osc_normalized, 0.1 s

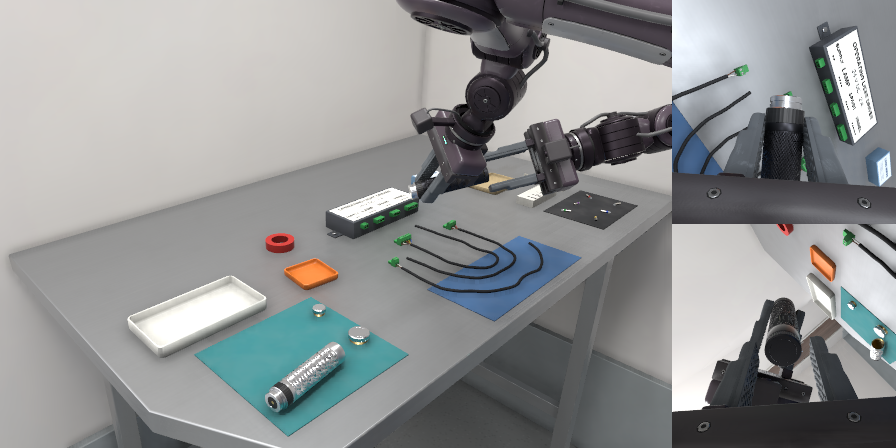R 522 24 173, 54 80 -24, -58 15 -80, 40. L 581 115 151, 55 -1 -84, 77 -38 51, 29. Camera 2 756 472, 72 -56 -41, -62 -79 0

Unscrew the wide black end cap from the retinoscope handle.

[0.002, 0.001, -0.003, 0.082, 0.129, -0.034, 0.26, 0.000, 0.000, 0.000, 0.000, 0.000, 0.000, 0.65]
